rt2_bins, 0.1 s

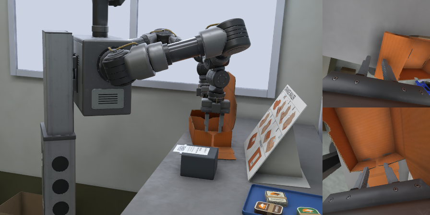R 475 -168 78, -1 1 -100, 93 -38 -2, 43. L 580 126 74, -7 -21 -98, -37 -90 22, 33. Base. Camera -255 -1545 500, 34 92 -22, 94 -33 4

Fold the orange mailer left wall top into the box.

0 128 128 128 128 128 128 152 125 119 132 130 127 127 137 128 128 128
